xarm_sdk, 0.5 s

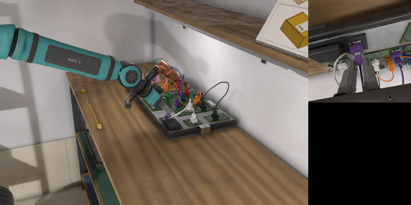R 678 -226 75, 64 -27 -72, 39 92 0, 13. Base. Camera -136 -1010 616, 63 66 -41, 72 -69 -1
arm.set_servo_cartesian([677.9, -225.9, 75.2, 179.7, 43.7, 156.9])
arm.set_gripper_position(99)
base.move(0.0, 0.0, 0.0)

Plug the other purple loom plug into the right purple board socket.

arm.set_servo_cartesian([674.8, -224.4, 60.1, 179.8, 51.1, 156.9])
arm.set_gripper_position(27)
base.move(-0.1, 0.1, 0.0)
